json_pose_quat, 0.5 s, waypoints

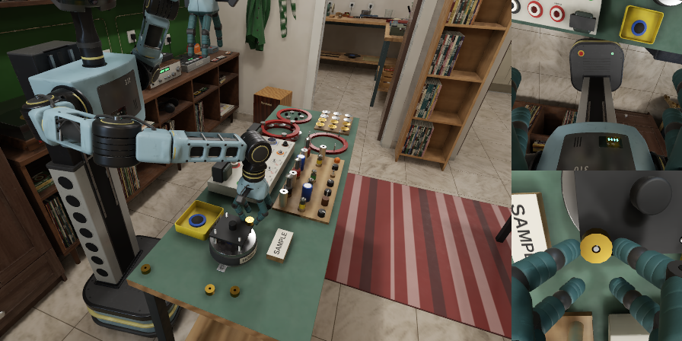R 587 -190 103, 0 0 -100, -98 20 0, 22, tips 18 -19 131, 19 19 131, -19 18 131, -19 -18 131. L 412 0 510, 0 0 -100, 0 -100 0, 112, tips 19 66 131, 19 -66 131, -19 -66 131, -19 66 131. Base. Camera 702 -811 680, -14 82 -56, 98 19 3
{"right": {"position": [0.587, -0.190, 0.103], "rotation": [0.002, 0.634, -0.773, 0.000], "gripper": 0.022, "thumb": [0.018, -0.019, 0.131], "index": [0.019, 0.019, 0.131], "middle": [-0.019, 0.018, 0.131], "ring": [-0.019, -0.018, 0.131]}, "left": {"position": [0.412, 0.000, 0.510], "rotation": [0.001, -1.000, 0.000, 0.000], "gripper": 0.112, "thumb": [0.019, 0.066, 0.131], "index": [0.019, -0.066, 0.131], "middle": [-0.019, -0.066, 0.131], "ring": [-0.019, 0.066, 0.131]}, "base": [0.000, 0.000, 0.000]}

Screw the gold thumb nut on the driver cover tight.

{"right": {"position": [0.583, -0.189, 0.103], "rotation": [0.002, 0.725, -0.688, -0.001], "gripper": 0.002, "thumb": [0.018, 0.002, 0.121], "index": [0.019, -0.013, 0.116], "middle": [-0.019, -0.011, 0.117], "ring": [-0.019, 0.011, 0.117]}}
